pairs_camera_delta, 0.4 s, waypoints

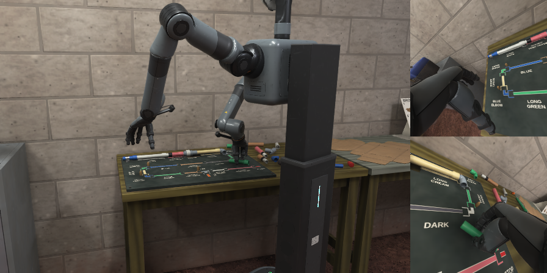R 164 122 1731, 0 97 23, 38 -22 90, 13, tips 16 30 123, 25 60 125, 6 59 125, -13 40 61. L -259 30 1457, -1 97 23, 72 16 -67, 96, tips 17 13 122, 29 -106 123, 6 -107 125, -18 -107 121. Base. Camera 543, 0 -97 -23

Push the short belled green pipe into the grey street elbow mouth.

R: position x=-3 y=-49 z=+10 rotation rx=+0.0 ry=+9.2 rz=+2.2 grip=-13 thumb thumb_x=+4 thumb_y=+30 thumb_z=-12 index index_x=-1 index_y=-16 index_z=-7 middle middle_x=+0 middle_y=-16 middle_z=-8 ring ring_x=+0 ring_y=+1 ring_z=-3 | L: position x=+0 y=+0 z=+0 | base forward=+0 left=+0 turn_left=+0.0
